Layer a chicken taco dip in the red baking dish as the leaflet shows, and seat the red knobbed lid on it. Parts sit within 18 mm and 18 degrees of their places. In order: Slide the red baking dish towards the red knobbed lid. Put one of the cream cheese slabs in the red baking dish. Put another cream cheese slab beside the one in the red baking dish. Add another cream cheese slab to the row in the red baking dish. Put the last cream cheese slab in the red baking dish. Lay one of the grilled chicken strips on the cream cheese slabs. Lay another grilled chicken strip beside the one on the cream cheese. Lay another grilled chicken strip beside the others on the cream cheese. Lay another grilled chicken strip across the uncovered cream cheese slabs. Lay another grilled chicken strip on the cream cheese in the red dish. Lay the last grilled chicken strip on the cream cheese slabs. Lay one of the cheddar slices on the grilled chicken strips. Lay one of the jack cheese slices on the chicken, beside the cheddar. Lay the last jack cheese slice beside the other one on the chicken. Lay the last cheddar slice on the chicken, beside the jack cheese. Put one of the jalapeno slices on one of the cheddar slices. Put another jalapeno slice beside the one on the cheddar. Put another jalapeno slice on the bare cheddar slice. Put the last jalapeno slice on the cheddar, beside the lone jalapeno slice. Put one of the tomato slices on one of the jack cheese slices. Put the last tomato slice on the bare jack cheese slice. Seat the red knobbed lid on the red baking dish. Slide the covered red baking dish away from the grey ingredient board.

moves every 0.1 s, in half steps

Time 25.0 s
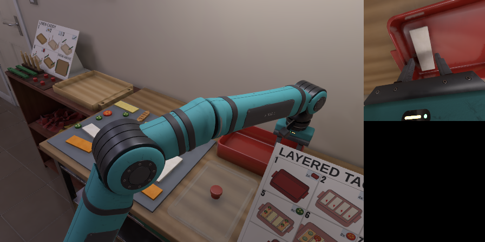C535 R588641407500600500417500556052

R429408492
R384438489
R353466486500500500512
R331486486500502500500
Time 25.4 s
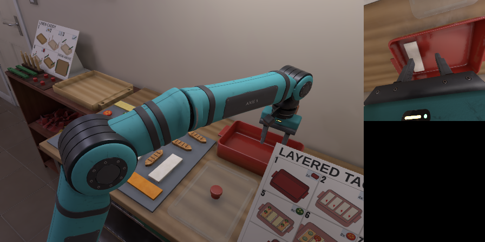C535 R570631406500600500417500556063

R326500485
R323506485500502500500
R323506483500502500500
R323506484
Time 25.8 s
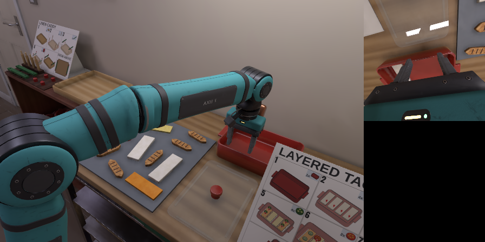C535 R542632404500600500418500557064

R322506482500502500500
R323508484
R322508483501504502500
R322510484
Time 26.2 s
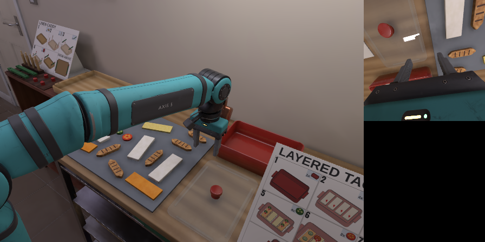C535 R513634401501600500419501558064

R326514484
R343524485
R367532488
R407536491
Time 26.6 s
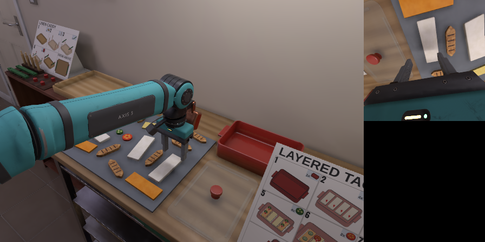C535 R489638399501600500419501559064

R444534494
R473526497
R490518500
hold
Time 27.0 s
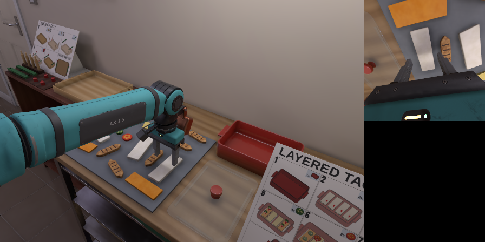C535 R484642399500600500419500559064

R499502498
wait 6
R500498497
hold
hold
